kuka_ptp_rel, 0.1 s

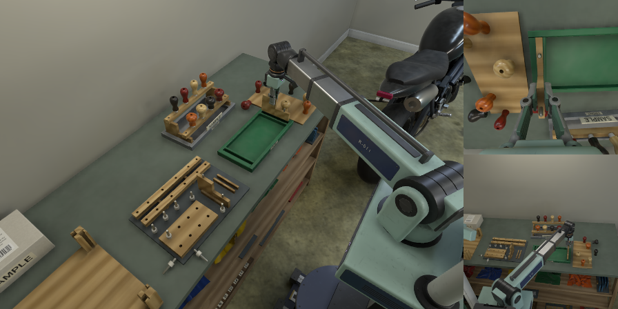R joints 29 92 119 119 0 -92 -29, 659 -343 970, 0 0 -100, 0 100 0, 11. Torso joints 685. Base. Camera 210 593 1732, 40 -55 -74, -81 -58 -1

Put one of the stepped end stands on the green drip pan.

PTP_REL {A1 0.01, A2 -0.18, A3 0.0, A4 0.0, A5 0.00, A6 0.18, A7 -0.01}
GRIP(0.0)
